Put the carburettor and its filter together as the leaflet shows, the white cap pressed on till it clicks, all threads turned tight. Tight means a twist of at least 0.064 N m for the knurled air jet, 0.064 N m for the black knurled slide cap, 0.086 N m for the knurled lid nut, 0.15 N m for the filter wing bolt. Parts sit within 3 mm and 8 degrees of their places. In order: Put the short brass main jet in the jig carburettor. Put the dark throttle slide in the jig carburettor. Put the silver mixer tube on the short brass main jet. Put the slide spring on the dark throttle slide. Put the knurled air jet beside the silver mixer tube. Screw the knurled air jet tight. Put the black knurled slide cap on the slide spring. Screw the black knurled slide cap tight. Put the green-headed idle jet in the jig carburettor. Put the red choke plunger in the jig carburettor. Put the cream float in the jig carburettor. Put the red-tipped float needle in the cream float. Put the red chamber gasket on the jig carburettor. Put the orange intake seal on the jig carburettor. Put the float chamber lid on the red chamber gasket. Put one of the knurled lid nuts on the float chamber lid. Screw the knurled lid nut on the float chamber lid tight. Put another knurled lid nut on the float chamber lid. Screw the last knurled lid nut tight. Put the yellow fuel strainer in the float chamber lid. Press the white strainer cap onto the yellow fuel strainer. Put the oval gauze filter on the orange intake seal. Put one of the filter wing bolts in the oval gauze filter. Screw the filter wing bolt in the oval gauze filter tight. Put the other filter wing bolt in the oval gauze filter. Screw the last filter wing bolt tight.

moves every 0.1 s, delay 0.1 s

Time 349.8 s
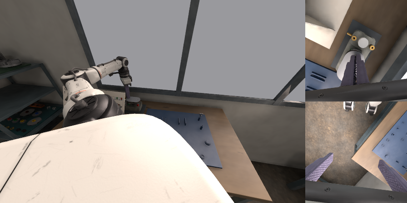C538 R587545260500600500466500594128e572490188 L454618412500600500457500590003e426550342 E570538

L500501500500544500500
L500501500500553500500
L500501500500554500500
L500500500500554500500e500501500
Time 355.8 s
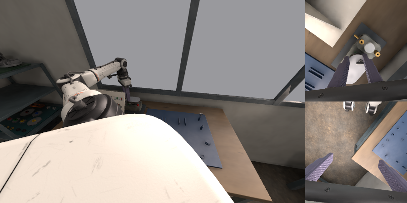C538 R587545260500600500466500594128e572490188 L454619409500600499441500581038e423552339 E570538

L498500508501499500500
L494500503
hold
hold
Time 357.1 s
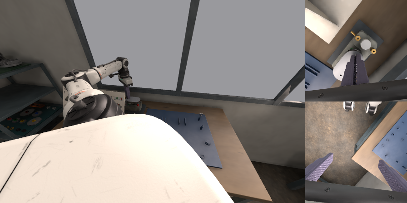C538 R587545260500600500466500594128e572490188 L454619412500600500439500579003e426551342 E570538

L500500500500523500500
L500500500500543500500e501501502
L500500500500552500500
L500499500500550500500
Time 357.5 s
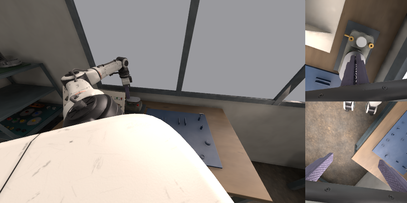C538 R587545260500600500466500594128e572490188 L454618412500600500479500598003e426551342 E570538

L500499500500532500500
L500499500500512500500
hold
hold
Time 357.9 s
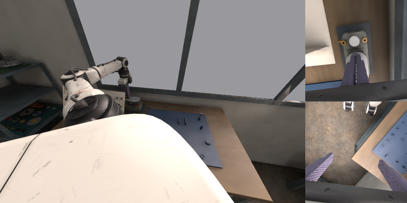C538 R587545260500600500466500594128e572490188 L454618412500600500516500599003e426550342 E570538

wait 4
L500498500500501500511
hold
hold
L500499500
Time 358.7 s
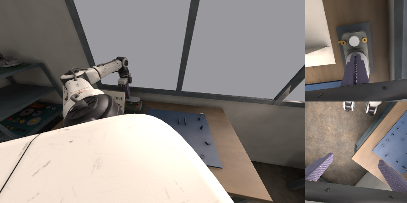C538 R587545260500600500466500594128e572490187 L454618412500600500517500599009e426550342 E570538

hold
hold
hold
hold
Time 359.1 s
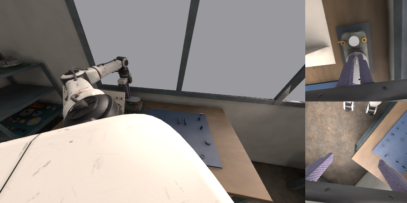C538 R587545260500600500466500594128e572490188 L454618412500600500518500598014e426550342 E570538

hold
hold
L500501500
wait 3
L500494500
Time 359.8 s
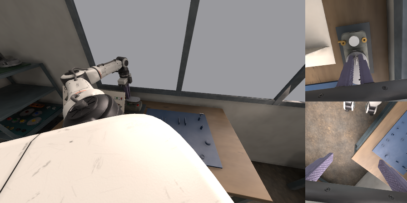C538 R587545260500600500466500594128e572490188 L454618412500600500518500598014e426550342 E570538

L502487499
L514483496
L527483493
L540488490e508500506
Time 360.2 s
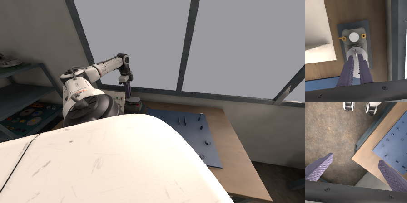C538 R587545260500600500466500594128e572490188 L459612411500600500517500598014e426549343 E570538

L548493488e513501510
L551496488500499500500
L552497487
L552498486
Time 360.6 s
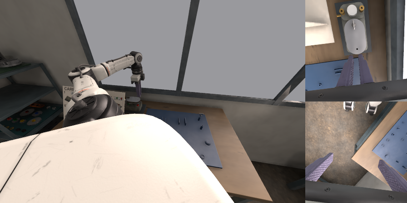C538 R587545260500600500466500594128e572490188 L480610405500600501517499599014e431548346 E570538

L552499487
L552500487
L552501487
L552501487
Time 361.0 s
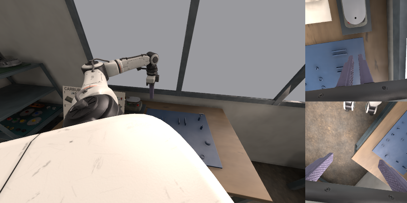C538 R587545260500600500466500594128e572490188 L503609399499600500517500599014e442544353 E570538

L551502487500499499500
L551502487
L551502488
L552503487
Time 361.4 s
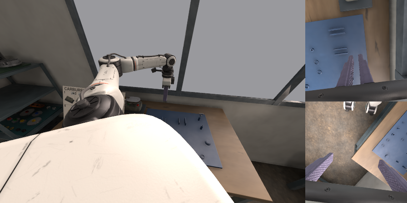C538 R587545260500600500466500594128e572490188 L526610393500600500516500599014e457540358 E570538

L552504487500500500500e545490504
L552504487e547491502
L552503488e546493498
L551505487500499499500
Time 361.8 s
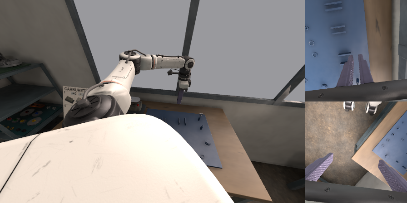C538 R587545260500600500466500594128e572490188 L549612387499600500516500599014e477537360 E570538

L551506488
L551508487
L550509487
L546511489
